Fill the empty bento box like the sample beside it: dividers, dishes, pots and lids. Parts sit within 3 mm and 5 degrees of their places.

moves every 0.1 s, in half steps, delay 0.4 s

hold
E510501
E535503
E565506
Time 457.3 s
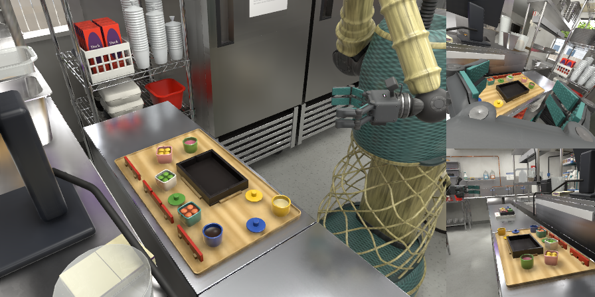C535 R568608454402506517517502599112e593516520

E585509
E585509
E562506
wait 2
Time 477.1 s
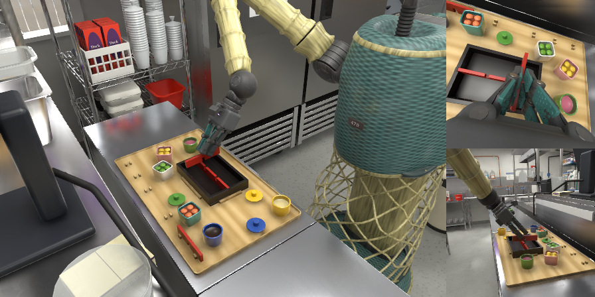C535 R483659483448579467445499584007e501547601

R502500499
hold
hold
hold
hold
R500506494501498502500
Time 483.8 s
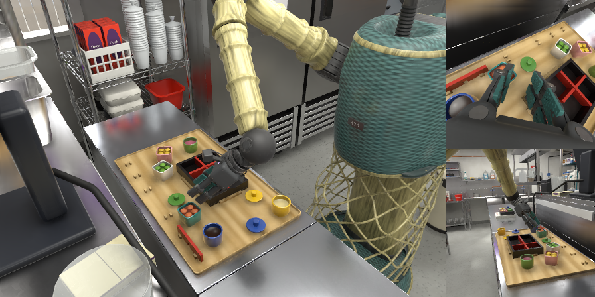C535 R479660433436573524534499594036e505552519

R495500433501538502500
R493502432500536503500
R496502437498534501500
R496500447498530501500
R497500463500522503500
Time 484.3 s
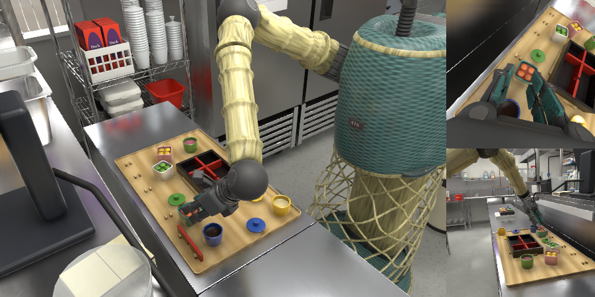C535 R477660415449573546566499575036e511565496

R499502474501512502500
R499500487500506500500
R500500497
hold
hold
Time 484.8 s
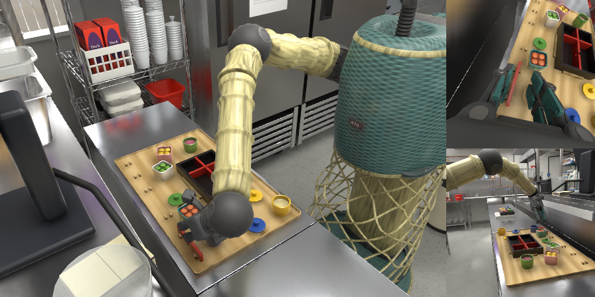C535 R476660402461572557582500557036e517578481

R500500500
hold
hold
R494516502500500500490
R490532504
R491538502
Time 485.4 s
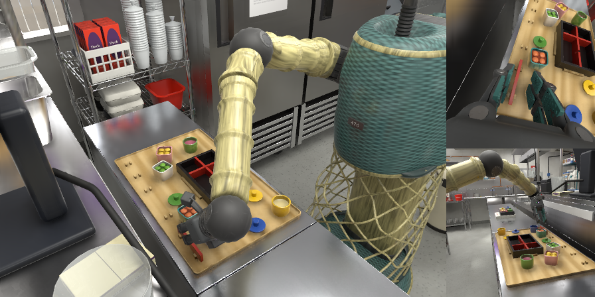C535 R476661402461572557583500556036e517579480

R496534501
R501530502
R501526502
R500516500
hold
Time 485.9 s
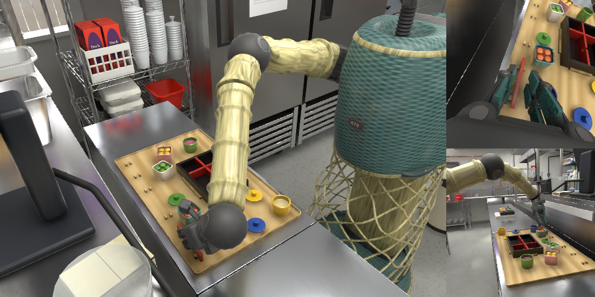C535 R474668402461572557583500556026e516583480

hold
R500498500498500501474
hold
R500500500
hold
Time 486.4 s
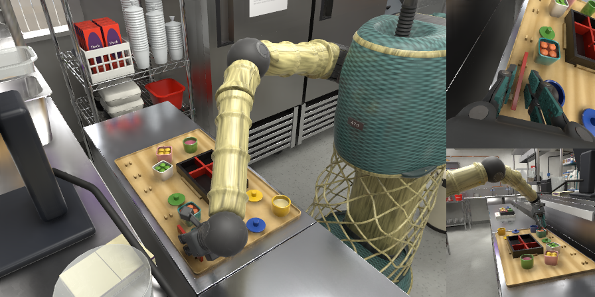C535 R475672402461572557583500556026e515585479

hold
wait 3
R500478500
R500454503500498500500
R505434514500490500500
R509434529502482499500
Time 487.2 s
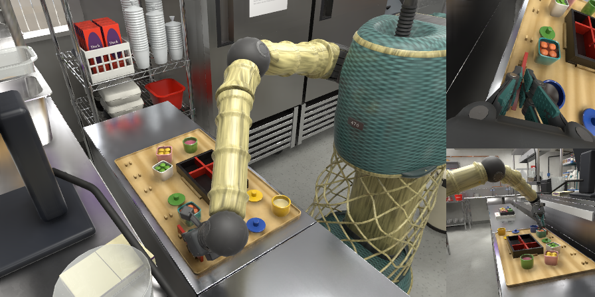C535 R475672402461572557583500556007e515585479

R511454543500472497500
R512480553500466497500
R513494558500462497500
R515498556500462497500
R515498556500462497500
